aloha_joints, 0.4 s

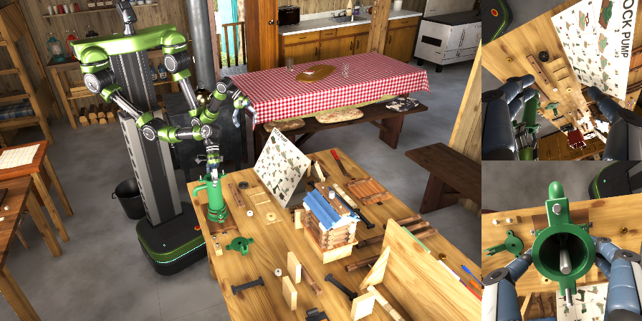R joints -28 46 59 -32 -82 -137, 700 27 249, -7 -11 -99, -94 34 3, 66, tips 0 -41 145, 12 42 147, -12 42 147. L joints 17 14 134 -13 -96 -157, 525 371 373, 28 0 -96, 70 69 20, 82, tips 0 50 145, 12 -49 146, -12 -49 147. Torso joints 719. Base. Camera 1888 -594 1190, -70 47 -54, 59 81 -7
[0.300, 0.240, 2.340, -0.226, -1.670, -2.738, 0.65, 0.000, 0.050, 0.145, 0.012, -0.049, 0.146, -0.012, -0.049, 0.147, -0.482, 0.796, 1.031, -0.556, -1.426, -2.396, 0.53, 0.000, -0.041, 0.145, 0.012, 0.042, 0.147, -0.012, 0.042, 0.147, 0.719, 0.000, 0.000, 0.000]

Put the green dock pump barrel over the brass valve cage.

[0.301, 0.236, 2.344, -0.225, -1.669, -2.738, 0.65, 0.000, 0.050, 0.145, 0.012, -0.049, 0.146, -0.012, -0.050, 0.147, -0.484, 0.793, 1.017, -0.564, -1.414, -2.387, 0.40, 0.000, -0.014, 0.139, 0.012, 0.017, 0.142, -0.012, 0.019, 0.143, 0.720, 0.000, 0.000, 0.000]
